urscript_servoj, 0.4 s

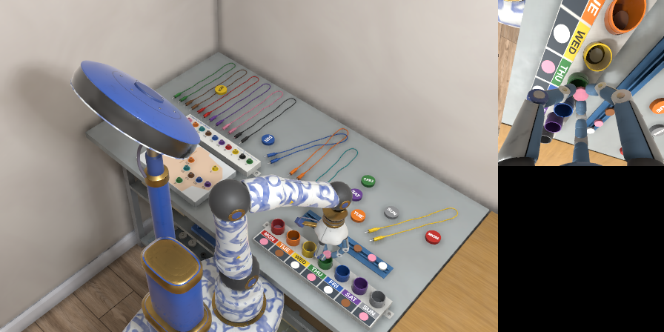R joints 7 -13 -19 131 -5 62 -23, 294 -127 68, 0 0 -100, 100 0 0, 20, tips 0 -17 146, 15 8 146, -16 10 147. Torso joints 346. Base. Camera -616 -625 1487, 52 46 -73, 68 -74 2
servoj([0.1162, -0.2234, -0.3308, 2.2829, -0.0818, 1.0742, -0.3982])
rq_move(220)
set_thumb([0.000, -0.017, 0.146])
set_index([0.015, 0.008, 0.146])
set_middle([-0.016, 0.010, 0.147])
set_torso([0.346])
set_base([0.000, 0.000, 0.0000])

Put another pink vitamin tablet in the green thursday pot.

servoj([0.1222, -0.2233, -0.3368, 2.3055, -0.0914, 1.0549, -0.4039])
rq_move(247)
set_thumb([0.000, -0.013, 0.145])
set_index([0.008, 0.005, 0.143])
set_middle([-0.010, 0.006, 0.144])
